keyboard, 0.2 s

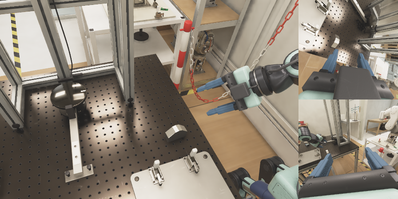R 592 268 564, -97 17 17, 15 -14 98, 94. L 179 424 380, -71 69 17, -42 -60 68, 58. Camera 596, 3 75 66, 100 -5 0

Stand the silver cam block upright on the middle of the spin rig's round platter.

L> a4 f28 w3 k16 e1 j1
